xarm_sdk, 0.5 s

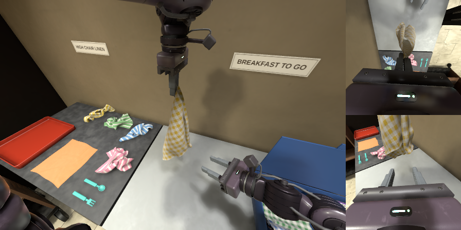R 384 -76 251, 50 75 -43, 83 -55 0, 50. L 474 85 502, 0 0 -100, -98 20 0, 2. Base. Head 12 40. Camera 137 16 689, 75 16 -64, 21 -98 0
right.set_servo_cartesian([384.3, -75.8, 250.5, 179.7, -64.6, 56.7])
right.set_gripper_position(384)
left.set_servo_cartesian([473.6, 84.6, 502.4, -179.9, 0.2, -101.7])
left.set_gripper_position(14)
base.move(0.0, 0.0, 0.0)
head.move(12.0, 39.9)

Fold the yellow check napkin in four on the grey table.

right.set_servo_cartesian([395.3, -69.9, 249.7, 180.0, -66.6, 55.4])
right.set_gripper_position(461)
left.set_servo_cartesian([477.6, 86.6, 502.5, -180.1, 0.2, -117.0])
left.set_gripper_position(3)
